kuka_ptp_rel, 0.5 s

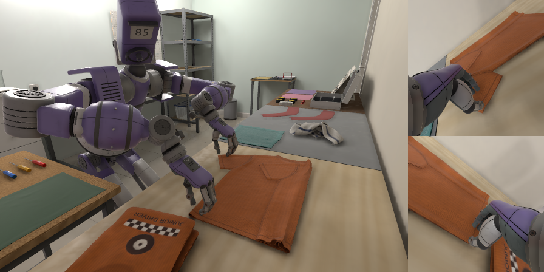R joints -50 115 71 113 -126 55 -118, 559 -260 35, 0 -1 -100, 100 0 0, 25, tips 15 27 124, 21 67 126, 4 67 125, -13 68 121. L joints 109 42 -87 131 -140 91 -92, 469 77 34, 0 0 -100, -100 0 0, 27, tips 15 -26 124, 21 -67 125, 4 -68 126, -12 -68 122. Torso joints 303. Base. Camera 839 -703 418, -48 81 -34, 87 50 -2

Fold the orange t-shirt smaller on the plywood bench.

R: PTP_REL {A1 0.20, A2 1.34, A3 -2.90, A4 -1.58, A5 -1.36, A6 -2.35, A7 1.58}
R: GRIP(25.7)
L: PTP_REL {A1 -1.38, A2 0.81, A3 -1.11, A4 -0.68, A5 -1.96, A6 -1.90, A7 -0.46}
L: GRIP(26.9)
SET_torso({t1 2.0})
